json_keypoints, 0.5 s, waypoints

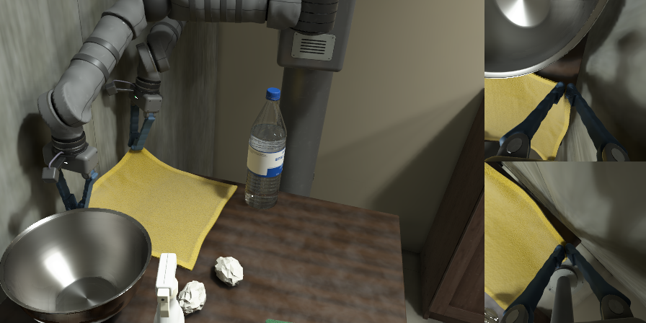R 464 272 816, 20 13 -97, 66 -75 4, 3. L 516 555 813, 5 -1 -100, 99 -16 5, 4. Camera 135 1292 1464, 3 -84 -55, -99 -8 7
{"right": {"points": [440.4, 256.0, 932.3, 456.7, 280.1, 815.3, 471.9, 263.0, 816.1]}, "left": {"points": [510.3, 556.2, 933.3, 527.8, 553.4, 814.0, 504.3, 557.3, 812.8]}}

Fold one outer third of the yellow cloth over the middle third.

{"right": {"points": [401.6, 265.6, 941.0, 412.3, 288.1, 822.9, 434.2, 275.0, 825.2]}, "left": {"points": [472.2, 560.3, 939.5, 493.6, 561.9, 820.7, 468.4, 569.1, 819.2]}}
